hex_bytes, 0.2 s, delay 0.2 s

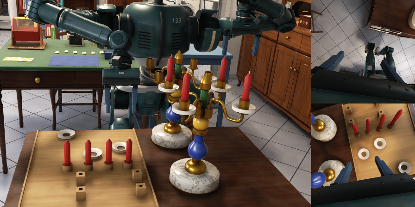R -78 416 1010, 7 91 -41, -98 0 -18, 68. L 339 291 1342, 0 100 0, -98 0 -18, 110. Base. Camera 543, 2 36 93, 100 -7 0

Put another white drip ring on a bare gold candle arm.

7DC801856800800800611800800800800800800000800800800
